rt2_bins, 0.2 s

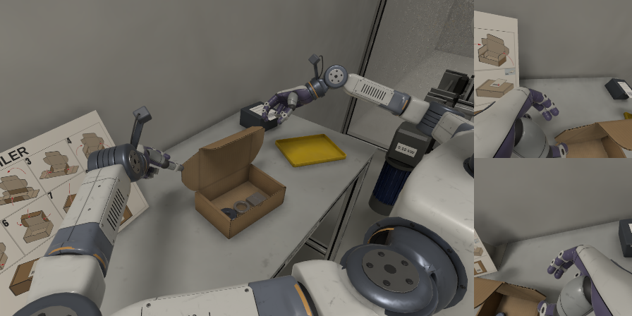R 611 -199 199, -14 81 -57, 98 3 -21, 44, tips 15 17 124, 24 76 125, 6 76 125, -10 40 66, -21 39 60. L 595 177 199, -7 -82 -57, -98 -5 20, 44, tips 15 -17 124, 24 -76 125, 6 -76 125, -10 -40 66, -22 -40 59. Base. Camera 32 507 675, 59 -57 -57, -66 -75 7

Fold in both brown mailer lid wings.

0 127 134 125 128 127 127 160 128 133 128 128 125 128 128 125 128 128 128 128 128 128 128 128 120 124 128 126 126 162 128 124 128 128 131 128 128 132 128 128 128 128 128 128 128 128 128 128
